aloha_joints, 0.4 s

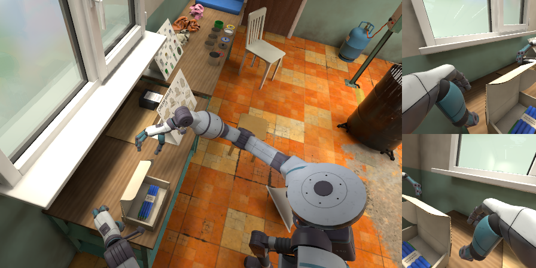R joints 92 41 -31 94 69 -64 20, 899 -183 222, 14 47 -87, 91 27 30, 69, tips 21 14 153, 30 102 155, 6 103 154. L joints 137 56 -100 94 100 -29 23, 897 195 223, 14 -49 -86, -92 26 -30, 68, tips 21 -13 153, 30 -102 155, 6 -102 154. Torso joints 269. Base. Camera 565 532 1328, 7 -64 -77, -95 -27 13
[2.394, 0.979, -1.751, 1.637, 1.742, -0.500, 0.409, 0.57, 0.021, -0.013, 0.153, 0.030, -0.102, 0.155, 0.006, -0.102, 0.154, 1.607, 0.707, -0.546, 1.640, 1.210, -1.117, 0.348, 0.58, 0.021, 0.014, 0.153, 0.030, 0.102, 0.155, 0.006, 0.103, 0.154, 0.269, 0.000, 0.000, 0.000]

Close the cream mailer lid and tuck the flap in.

[2.331, 0.873, -1.641, 1.481, 1.945, -0.714, -0.053, 0.58, 0.021, -0.013, 0.153, 0.030, -0.102, 0.155, 0.006, -0.102, 0.155, 1.726, 0.638, -0.630, 1.489, 1.313, -1.241, 0.025, 0.58, 0.021, 0.013, 0.153, 0.030, 0.102, 0.155, 0.006, 0.103, 0.154, 0.270, 0.000, 0.000, 0.000]
